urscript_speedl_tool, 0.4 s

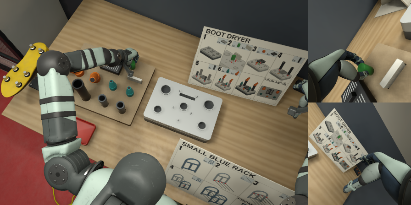R 452 750 287, 0 100 0, 24 0 97, 81, tips 13 -10 103, 18 89 104, 3 90 105, -11 90 102. L -91 1056 588, 0 100 0, -55 0 -84, 22, tips 13 -22 104, 20 -56 105, 5 -58 105, -8 -34 53. Base. Camera 1124, 1 94 35, 100 -1 0

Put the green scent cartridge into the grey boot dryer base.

speedl(in_tool([0.000, 0.000, 0.000, 0.00, 0.00, 0.00]), a=5) # right
rq_move(0) # right
set_thumb([0.000, 0.000, 0.000]) # right
set_index([0.000, 0.000, 0.000]) # right
set_middle([0.000, 0.000, 0.000]) # right
set_ring([0.000, 0.000, 0.000]) # right
speedl(in_tool([0.002, 0.001, -0.023, 0.00, 0.00, 0.00]), a=5) # left
rq_move(231) # left
set_thumb([-0.002, 0.023, 0.008]) # left
set_index([0.001, -0.010, 0.001]) # left
set_middle([0.000, -0.013, 0.003]) # left
set_ring([0.000, 0.000, -0.006]) # left
set_base([0.000, 0.000, 0.000])
